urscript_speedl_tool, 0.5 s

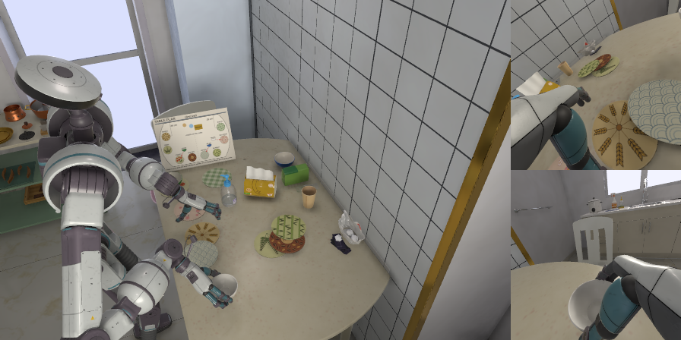R -185 1338 908, 60 77 23, 35 0 -94, 108, tips 21 -6 153, 30 123 155, 6 121 154. L -325 1378 1310, -1 100 0, -100 -1 -8, 119, tips 22 37 137, 30 -152 138, 6 -153 139. Base. Camera 1441, -3 64 77, 100 4 0

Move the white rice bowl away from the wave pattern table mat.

speedl(in_tool([-0.075, 0.095, 0.048, -0.18, 0.02, 0.20]), a=5) # right
rq_move(56) # right
set_thumb([0.000, 0.000, 0.000]) # right
set_index([0.000, 0.000, 0.000]) # right
set_middle([0.000, 0.000, 0.000]) # right
speedl(in_tool([0.000, 0.000, 0.000, 0.00, 0.00, 0.00]), a=5) # left
rq_move(0) # left
set_thumb([0.000, 0.000, 0.000]) # left
set_index([0.000, 0.000, 0.000]) # left
set_middle([0.000, 0.000, 0.000]) # left
set_base([0.000, 0.000, 0.000])
